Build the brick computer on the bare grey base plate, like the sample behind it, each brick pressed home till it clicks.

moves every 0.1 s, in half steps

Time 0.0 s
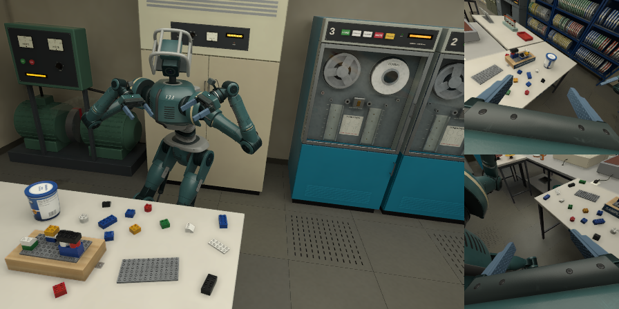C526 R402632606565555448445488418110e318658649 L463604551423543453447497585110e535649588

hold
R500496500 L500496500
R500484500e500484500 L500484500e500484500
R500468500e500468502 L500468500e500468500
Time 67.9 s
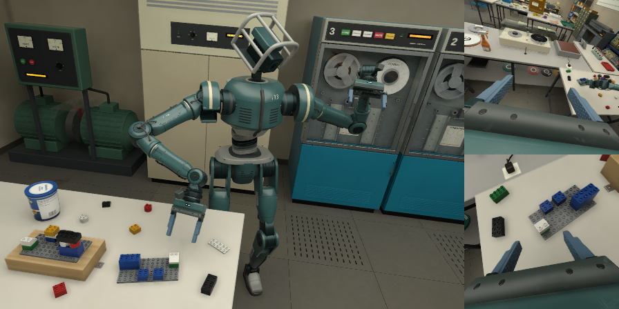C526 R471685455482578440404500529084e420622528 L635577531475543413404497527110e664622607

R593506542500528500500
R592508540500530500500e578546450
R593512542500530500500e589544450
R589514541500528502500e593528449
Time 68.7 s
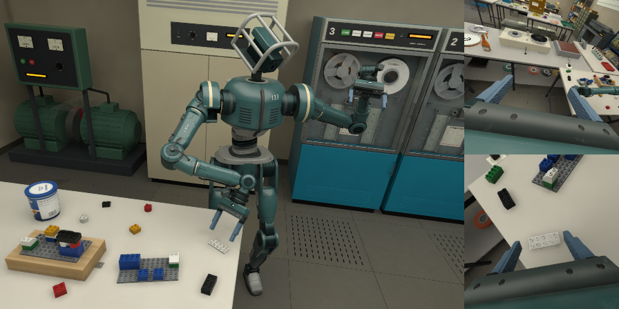C526 R506693471460577450422500562084e454633510 L635577531475543413404497527110e664622607

hold
hold
hold
hold
R492530491500500500516e501494496
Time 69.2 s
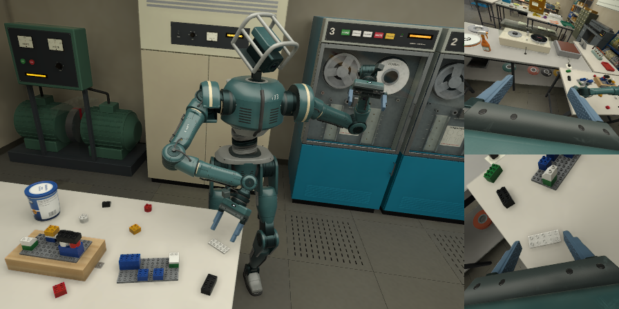C526 R506693471460577451422500563084e455634509 L635577531475543413404497527110e664622607

R485556484e505486491
R483552485e506486491
R488534488e503492495
R495516495
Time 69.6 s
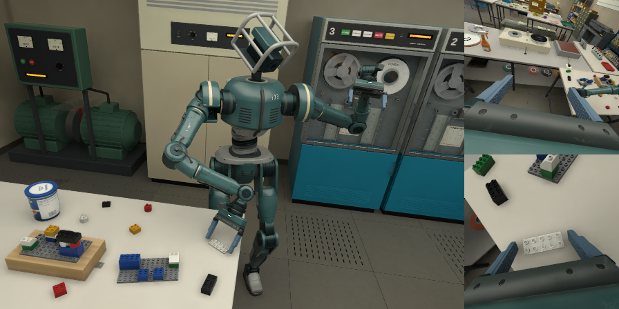C526 R503703469460577451422500563100e456632508 L635577531475543413404497527110e664622607

R498506498
hold
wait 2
R500500500502500500460
R500500500502500500460
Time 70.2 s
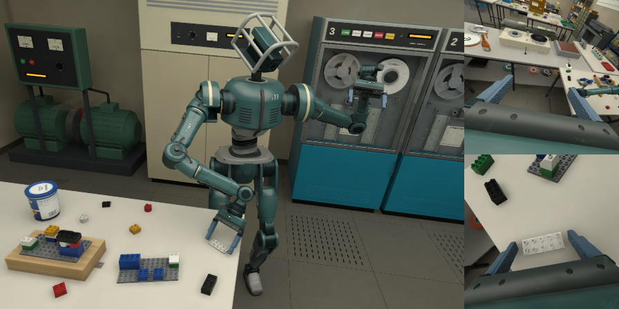C526 R503703468460578451422500563097e456632508 L635577531475543413404497527110e664622607

R500500500500500500460
R498500500498500500460
R500500500500500500460
R500500500500500500490
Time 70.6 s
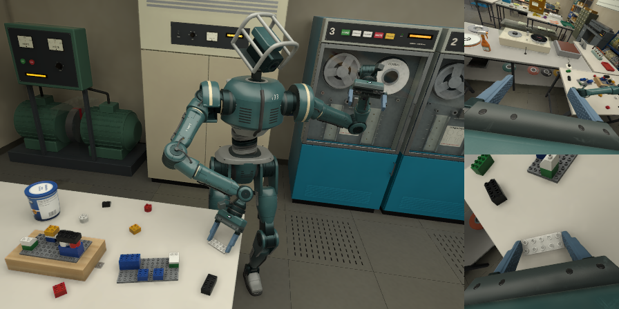C526 R503703469460578451422500563078e456632508 L635577531475543413404497527110e664622607

R497484496500498500490
R490454492500496500490
R471434477500488500500
R448434460500476500500
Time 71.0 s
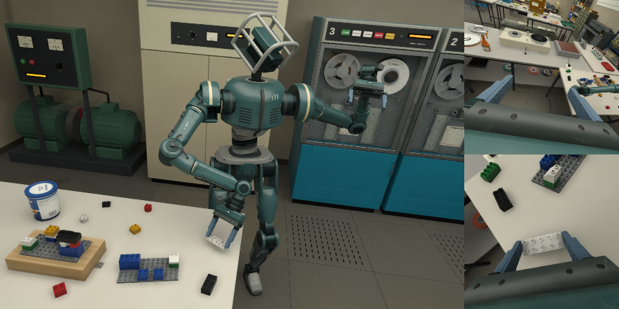C526 R500695466463578449419500559078e451627508 L635577531474543413404497527110e664622607

R431446445500468500500
R422460439500464500500
R417476435500464500500
R413484434500464500500e428456541
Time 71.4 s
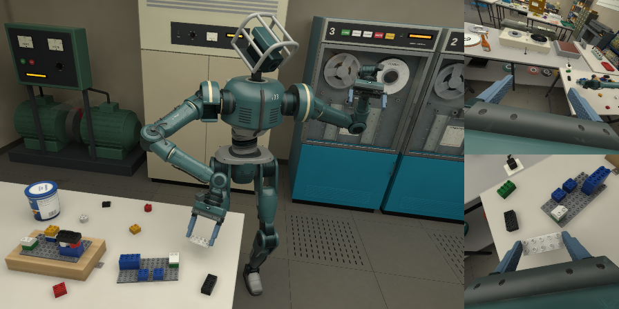C526 R484686453477578442407500537078e433616514 L635577531474543413404497527110e664622607

R413492434500464500500
R415498434498464500500
R413504434500464500500
R415508436500464500500
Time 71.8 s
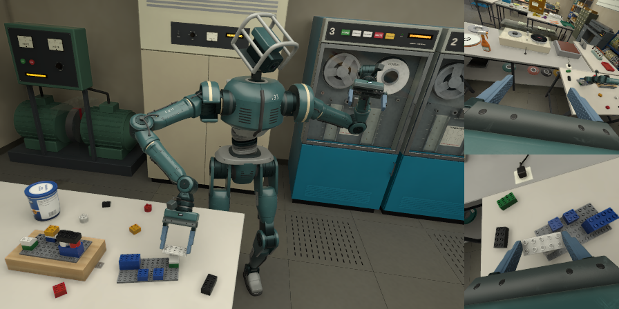C526 R468686441490578438401500515078e422610522 L635577531474543413404497527110e664622607

R423514443500466500500
R437524452498470500500e503492493
R457528465498478500500e512498486
R476530480498488500500
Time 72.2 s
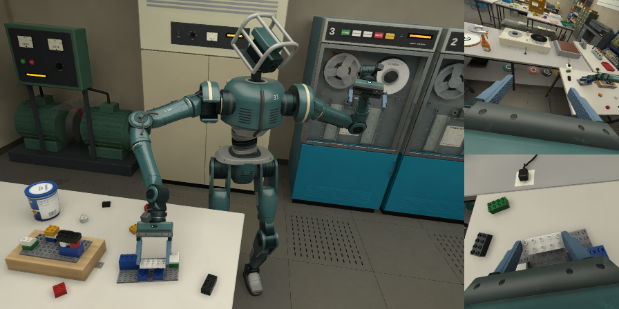C526 R452690428506577437400500490078e422609522 L635577531475543413404497527110e664622607

R493526493500494500500
R498514498
hold
hold
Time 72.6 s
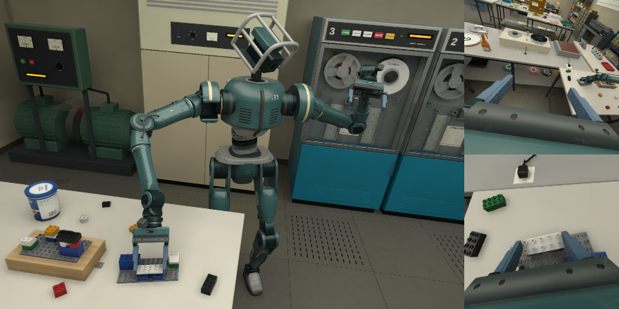C526 R451694427508577437401500488078e423610521 L635577531475543413404497527110e664622607

hold
hold
R501506504
R501514506
R499516504
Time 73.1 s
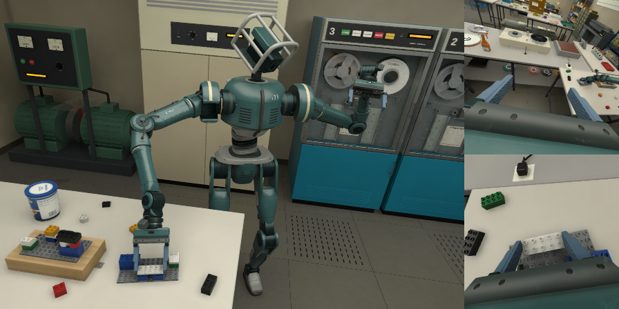C526 R451696428508577437401500488078e423611521 L635577531475543413404497527110e664622607

R500512500
hold
hold
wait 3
R500518500502500500500
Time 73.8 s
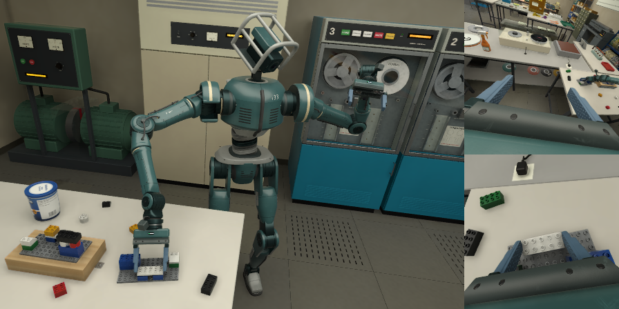C526 R451696428508577437401500488078e423612521 L635577531474543413404497527110e664622607

R500530500504500501500
R500538498
R500536498506500501500
R500522500504500499500
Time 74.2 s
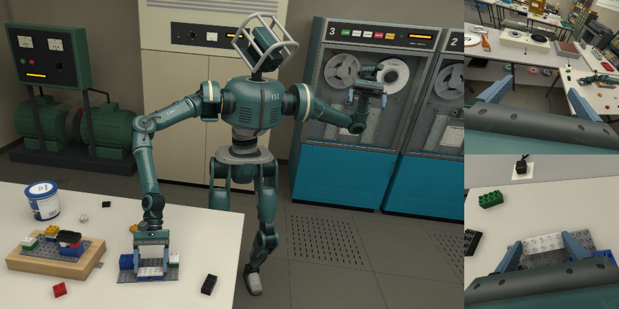C526 R451697428508577437401500488078e425613520 L635577532474542413404497527110e664622607

R500508500500500500500
R500504500
hold
hold
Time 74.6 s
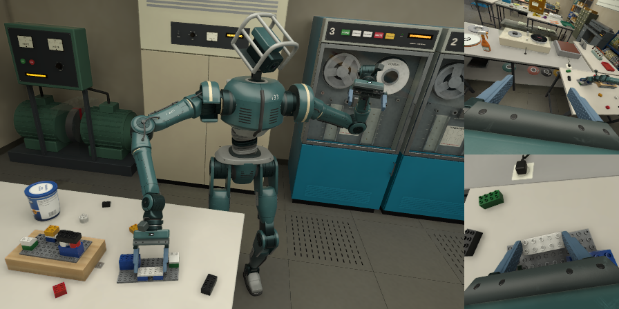C526 R451697428508577437401500488078e424613521 L635577531475543413404497527110e664622607

hold
R500502500500500500510
R500502500500500500509
hold
hold
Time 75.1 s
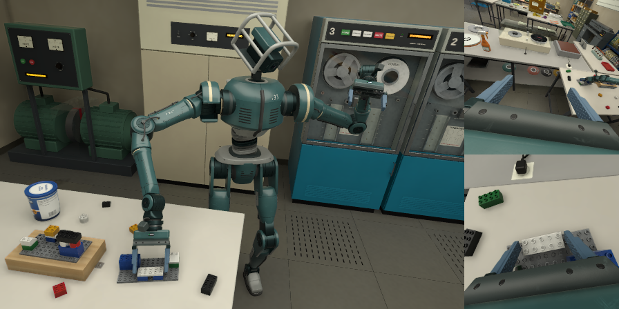C526 R451697428508577437401500488087e424613521 L635577531475543413404497527110e664622607

R498496502
R492476510500506500500
R483456519500512500500
R474458527502522500500
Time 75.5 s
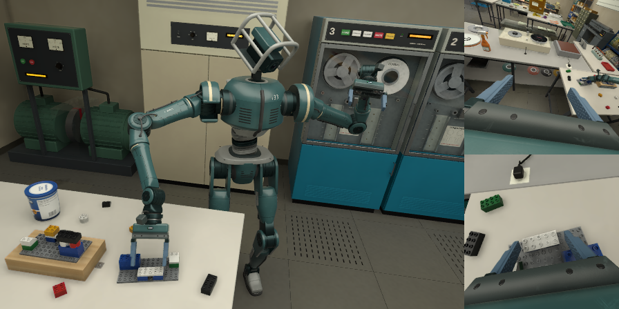C526 R448691431504577437400500494087e420611524 L635577531474543413404497527110e664622607

R469476532502532500500e478486524
R466488535500538500500e483492519
R466494535500540500500
R464496537500540500500
